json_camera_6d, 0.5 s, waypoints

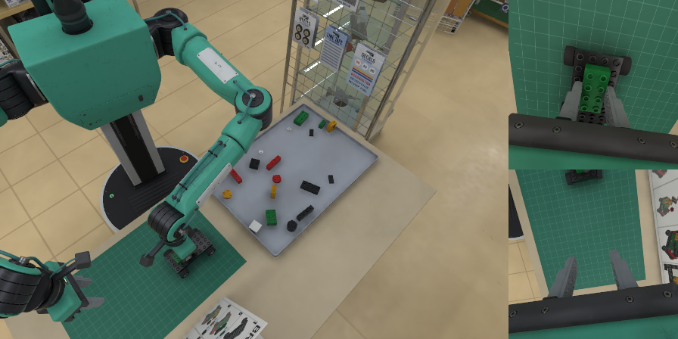R -362 273 713, 19 38 90, 68 61 -40, 46. L -205 237 928, -1 55 83, -68 -61 40, 31. Base. Camera 963, 1 -55 -84
{"right": {"position": [-0.362, 0.273, 0.713], "rotation": [0.705, -0.693, 0.149, 0.684, 0.610, -0.400], "gripper": 0.046}, "left": {"position": [-0.205, 0.237, 0.928], "rotation": [-0.729, 0.566, -0.386, -0.685, -0.612, 0.396], "gripper": 0.031}, "base": [0.000, 0.000, 0.000]}

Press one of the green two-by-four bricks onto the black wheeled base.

{"right": {"position": [-0.361, 0.274, 0.713], "rotation": [0.706, -0.693, 0.150, 0.684, 0.611, -0.398], "gripper": 0.046}, "left": {"position": [-0.204, 0.237, 0.930], "rotation": [-0.729, 0.568, -0.383, -0.685, -0.613, 0.393], "gripper": 0.000}, "base": [0.000, 0.000, 0.000]}
